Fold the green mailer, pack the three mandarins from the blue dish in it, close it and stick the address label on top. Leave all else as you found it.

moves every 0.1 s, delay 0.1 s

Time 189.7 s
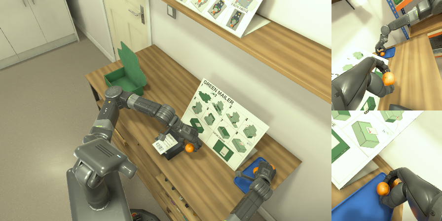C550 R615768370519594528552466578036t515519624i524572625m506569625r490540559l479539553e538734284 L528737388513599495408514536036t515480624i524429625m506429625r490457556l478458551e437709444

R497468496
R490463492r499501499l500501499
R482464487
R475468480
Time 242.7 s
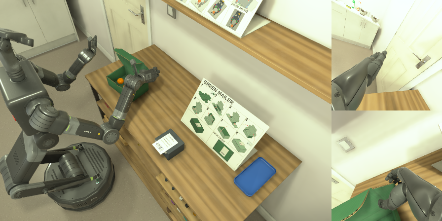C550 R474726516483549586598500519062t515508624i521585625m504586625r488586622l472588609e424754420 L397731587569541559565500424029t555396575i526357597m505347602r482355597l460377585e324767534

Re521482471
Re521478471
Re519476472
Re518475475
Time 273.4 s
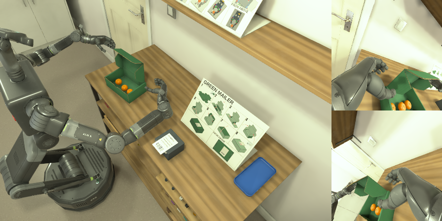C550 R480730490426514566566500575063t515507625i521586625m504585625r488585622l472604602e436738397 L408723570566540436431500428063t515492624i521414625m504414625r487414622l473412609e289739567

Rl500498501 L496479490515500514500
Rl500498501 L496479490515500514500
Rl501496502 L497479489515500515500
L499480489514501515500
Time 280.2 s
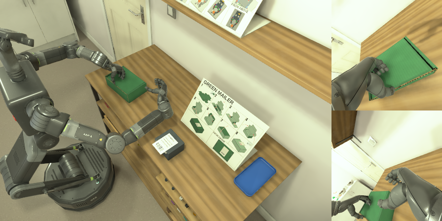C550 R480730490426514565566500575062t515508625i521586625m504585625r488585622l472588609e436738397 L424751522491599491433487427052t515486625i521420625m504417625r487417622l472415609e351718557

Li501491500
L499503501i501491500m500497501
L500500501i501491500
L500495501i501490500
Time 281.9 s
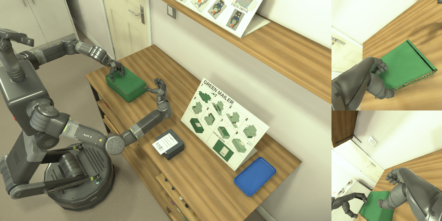C550 R478731490428518567568497573062t515508625i521586625m504585625r488585622l472588609e435739394 L422743525491599490433487427062t515492624i521414625m504414626r487414622l473412609e349709561

R474496506500507484500 L468485527500504498500e464492525
R471496506501508482500 L468489524500509497500
R471497506501508482500 L471496517500514496500
R472497506501509482500 L475500513501517495500
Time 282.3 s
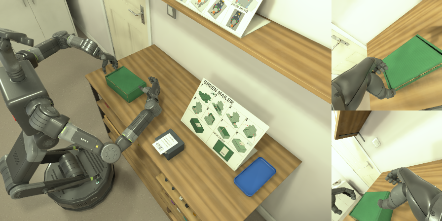C550 R469730493440531574572482567062t515508625i521586625m504585625r488585622l472588609e431742386 L411739534493599491427489433062t515492624i521414625m504414626r487414622l473412609e338707569

R471498506500509482500 L476502512501519494500
R470498506500508482500 L477503512501520494500e454511513
R471498506500508482500 L478503512501519494500
R471499506501508482500 L480504513501519494500
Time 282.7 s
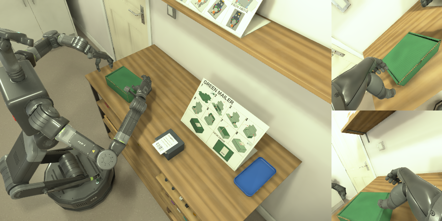C550 R459730495459544580573463558062t515508625i521586625m504585625r488585622l472588609e428742377 L402740539499600494411497455062t515492624i521414625m504414626r487414622l473412609e320710575

R471498506501507483500 L482503513500518494500
R470498507501507483500 L483503513500518494500
R471498507501508482500 L483504514501519494500
R472499507500509481500 L484504515501519494500
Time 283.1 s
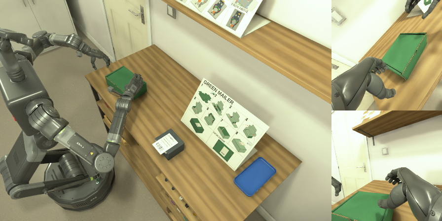C550 R448730498480550584567445550062t515508625i521586625m504585625r488585622l472588609e425744374 L395742544506600494402505479062t515492624i521414625m504414626r487414622l473412609e301712577

R472499507500509481500 L485504515501519494500
R472499506500509482500 L488504515501519494500
R473499506501509482500 L489504515501519494500
R478499505501507485500 L491503515501519493500
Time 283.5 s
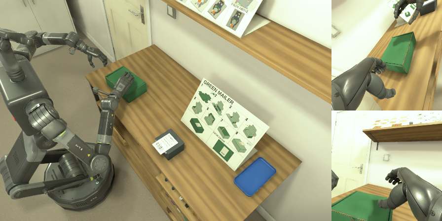C550 R436730501507552585555427540062t515508625i521586625m504585625r488585622l472588609e409764384 L390744551514599493402514510062t515492624i521414625m504414626r487414622l473412609e284711576

R483499504500505489500 L492503515501519493500
R491500501500503494500 L494503515501520494500
R497500500 L495503513501519494500
R500500499500500499500 L497503511501516495500
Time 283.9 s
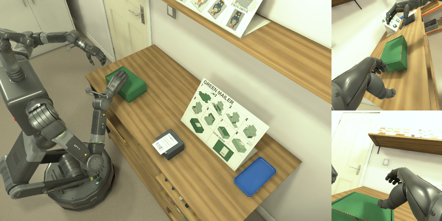C550 R432730502517551585549421537062t515508625i521586625m504585625r488585622l472588609e402769388 L387745557520597490408522533062t515492624i521414625m504414626r487414622l473412609e280711575

L498502508501512496500
L499501503500507498500
hold
L500499499
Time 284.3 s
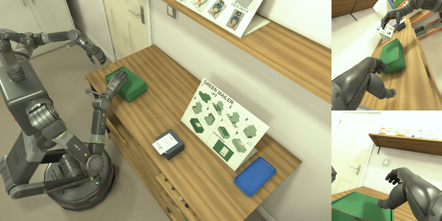C550 R432730502517551585548421538062t515508625i521586625m504585625r488585622l472588609e402769388 L386746560523596487415527546062t515492624i521414625m504414626r487414622l473412609e279713575

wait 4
R501500499 L501499499
R501501499 L502500499
hold
hold
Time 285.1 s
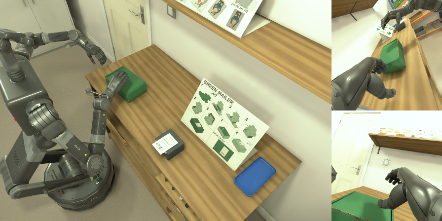C550 R432730502517551585548421538062t515508625i521586625m504585625r488585622l472588609e402769388 L387747560523596487415526546062t515492624i521414625m504414626r487414622l473412609e280713575

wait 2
Rt500496500i499505501m500491498r500496499
Rt500489500i497511501m500473484r500479491l502484501
Rt500483499i495517499m502461462r501459470l506460489
Rt500484498m502470455r502461455l506453467
Ri497508498m502486467r502478459l504470452
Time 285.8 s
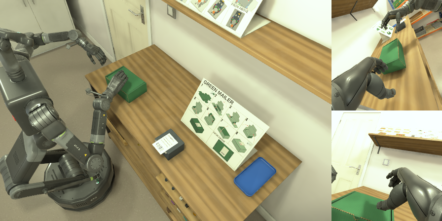C550 R432730502517551585548421538066t515494624i517601625m505550599r488552603l477558605e402769388 L387747560523596487415526546062t515492624i521414625m504414626r487414622l473412609e280713575

Rr501495474l501490464
Rm500499495l500501483
Rm500500498r500500495
Rl500501497
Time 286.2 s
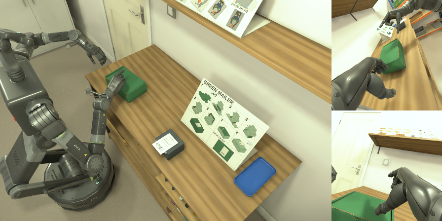C550 R432730502517551585548421538071t515488623i515605624m506543575r490540568l479538562e402769388 L387747560523596487415526546062t515492624i521414625m504414626r487414622l473412609e280713575

Lt501500500i500499500
Lt522488501i501488499m500493501r500498500
Lt547464491i502474494m500474500r499488499l498495499
Lt554441474i504456482m500451491r498468495l494484493
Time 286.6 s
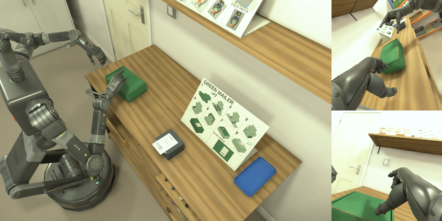C550 R432730502517551585548421538071t515488623i515605624m506544574r490540566l478539559e402769388 L387747560523596487415526546062t527487626i521407625m504410626r487413622l472412609e280713575

Lt531428457i505458477m500446480r496450482l491477487
Lt497436457i504470478m500460477r496456478l490473480
Lt485461472
Lt486482488i501494494m500492492l497491491
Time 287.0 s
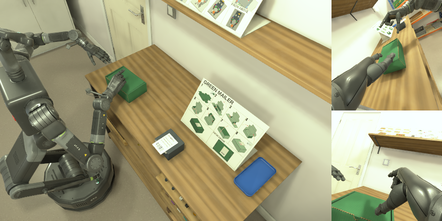C550 R432730502517551585548421538071t515488623i515605624m506544574r490540566l478539559e402769388 L387747560523596487415526546036t568407580i526360601m504351607r483360603l462384593e280713575

Lt492494497r500497496l499497496
Lt495497500l499498497
hold
Re512490492 Li500500499
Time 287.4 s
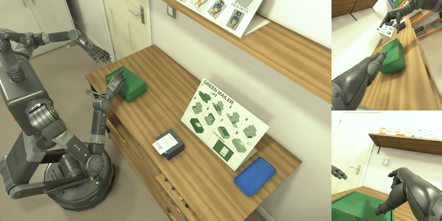C550 R432730502517551585548421538071t515488623i515605624m506544574r490540566l478539559e402769388 L387747560523596487415526546030t557397574i527356597m504346602r483355598l460378586e280713575

Re524481485 Lt497499500i500499499
R501499499e530475483 L500499499i500500499
Re529474485 Lt501500500
Re528472487 Lt501500500i500501501
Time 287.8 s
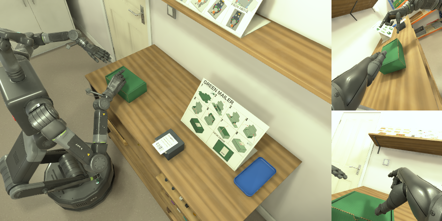C550 R432730502517551585548421538071t515488623i515605624m506544574r490540566l478539559e410763383 L387747560523596487415526546029t554396574i527356596m504346602r483355597l460377585e280713575

Re528470488
Re527469490 Lt501500500
Re526468492
Re524468494
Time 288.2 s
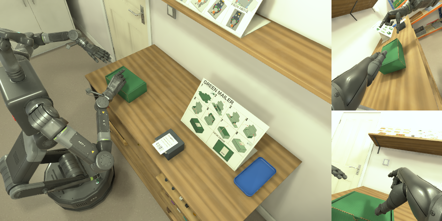C550 R432730502517550585548421537071t515488623i515605624m506544574r490540566l478539559e421751378 L387747560523596487415526546030t556396574i527357597m504346602r483355597l460377585e280713575

Re522467496 Lt499500500
Re521467498 Lt498499500
Re519468500
Re513477500 Lt500499500
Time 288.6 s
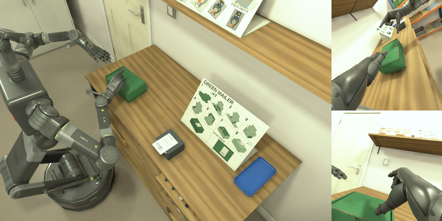C550 R432730502517550585548421537071t515488623i515605624m506544574r490540566l478539559e430738376 L387747560523596487415526546030t556396574i527357597m504346602r483355597l460377585e280713575

Lt499500500
Lt501500500
Lt499500500
Lt501500500
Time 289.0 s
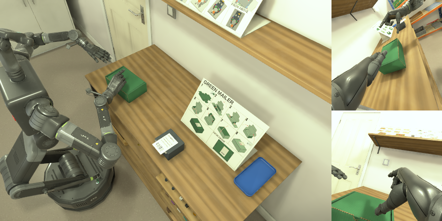C550 R432730502517550585548421538071t515488623i515605624m506544574r490540566l478539559e433733376 L387747560523596487415526546029t556396574i527357597m504346602r483355597l460377585e280713575

Lt499500500
hold
Lt499500500 B500498497
B502493489
B504485475
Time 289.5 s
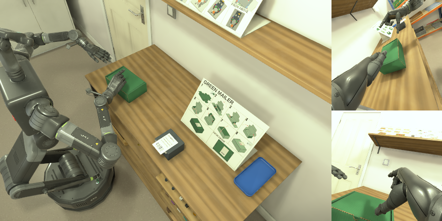C550 R432730502517551585548421538071t515488623i515605624m506544574r490540566l478539559e433733376 L387747559523596487415526546029t555396574i527357597m504346602r483355597l460377585e280713575

B507476461
B508468449
B510462439
B510457431
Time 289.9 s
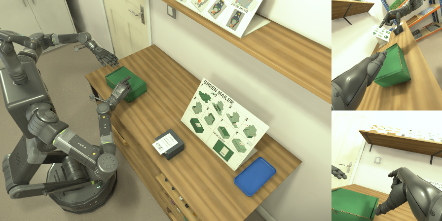C550 R445730485526551582552421532071t515488623i515605624m506544574r490540566l478539559e432732358 L406747546522596485420527554030t555396574i527357597m504346602r483355597l460377585e302713573

B511454426
B511452423
B511453425
B510455427
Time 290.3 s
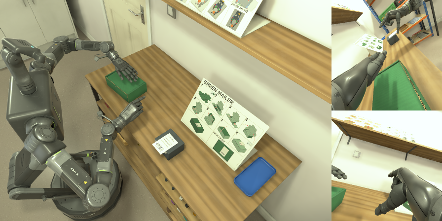C550 R465730445542551575558421521071t515488623i515605624m506544574r490540566l478539559e426733325 L440747514518596481434526570030t555396574i527357597m504346602r483355597l460377585e343713562

B509460435
B509465443
B508472454
B506479466
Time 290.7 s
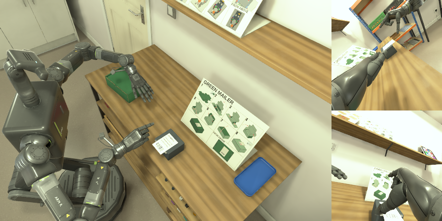C550 R475730405556550566561421509071t515488623i515605624m506544574r490540566l478539559e413733296 L464747477513597478449526582030t555396574i527357597m504346602r483355597l460377585e378713544

B503487480
hold
hold
hold
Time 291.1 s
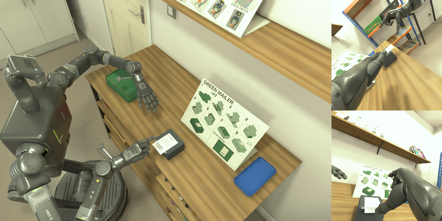C550 R477730391561550561561421504071t515488623i515605624m506544574r490540566l478539559e408733286 L470747463512597477454526585030t555396574i527357597m504346602r483355597l460377585e389713536

hold
hold
hold
hold
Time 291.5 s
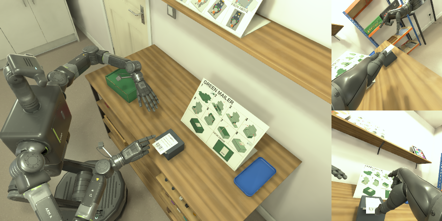C550 R476730392561551561561421505071t515488623i515605624m506544574r490540566l478539559e408733286 L470747465512596477454526585030t555396574i527357597m504346602r483355597l460377585e389713536

hold
hold
hold
hold
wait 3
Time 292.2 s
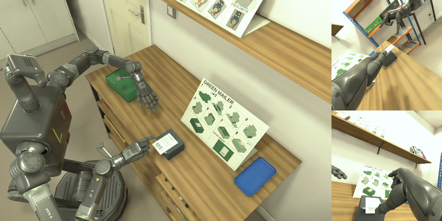C550 R476730392561551561561421505071t515488623i515605624m506544574r490540566l478539559e408733286 L470747465512596477454526585030t555396574i527357597m504346602r483355597l460377585e389713536

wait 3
R500510499t500511501i500495501
R502522498t500516501i500489501
R504536498500501500500t500516501i500488501
R505544499t500513500i500491499e487524508
